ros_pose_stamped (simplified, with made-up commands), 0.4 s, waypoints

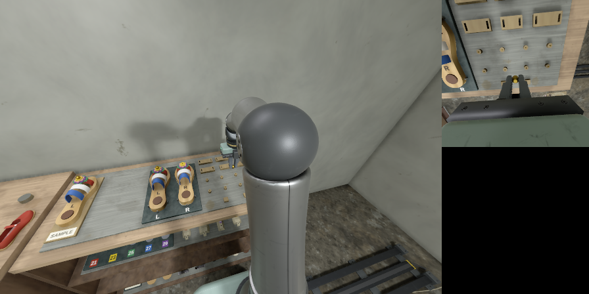R 481 -42 147, 0 0 -100, 2 -100 0, 13. Base. Camera 17 130 625, 77 -19 -60, -24 -97 0
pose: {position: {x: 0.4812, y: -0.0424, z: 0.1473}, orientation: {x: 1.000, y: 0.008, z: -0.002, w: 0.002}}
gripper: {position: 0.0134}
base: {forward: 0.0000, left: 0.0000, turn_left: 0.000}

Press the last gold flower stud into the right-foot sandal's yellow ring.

pose: {position: {x: 0.5470, y: 0.0865, z: 0.1466}, orientation: {x: 1.000, y: 0.008, z: 0.000, w: 0.000}}
gripper: {position: 0.0000}
base: {forward: 0.0001, left: 0.0000, turn_left: 0.000}
